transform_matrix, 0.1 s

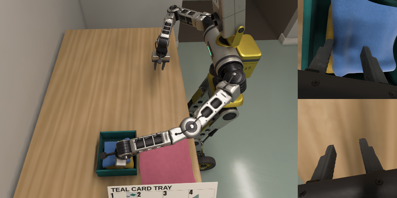R 343 -191 97, 8 -1 -100, 100 -1 8, 40. L 603 412 75, 21 -21 -95, -8 -98 19, 47. Base. Camera 484 865 1128, -4 -61 -79, -100 7 0
right matrix: 0.009 0.997 0.082 0.343 1.000 -0.009 -0.008 -0.191 -0.007 0.082 -0.997 0.097; gripper: 0.040
left matrix: 0.974 -0.075 0.214 0.603 -0.030 -0.978 -0.207 0.412 0.225 0.195 -0.955 0.075; gripper: 0.047
base: 0.000 0.000 0.000

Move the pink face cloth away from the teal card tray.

right matrix: 0.009 0.997 0.082 0.343 1.000 -0.009 -0.007 -0.191 -0.007 0.082 -0.997 0.097
left matrix: 0.974 -0.066 0.216 0.603 -0.026 -0.983 -0.182 0.415 0.224 0.171 -0.959 0.093
